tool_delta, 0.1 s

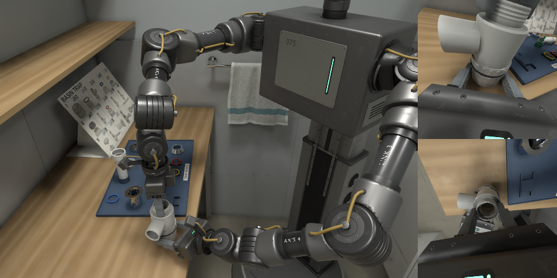R -142 600 600, 0 100 0, -4 0 100, 46. L -132 708 594, -81 32 48, 51 0 86, 65. Base. Camera 729, -1 54 84, 100 2 0

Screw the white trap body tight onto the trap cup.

R500500500500500560490 L500500500500500500490 B500500500
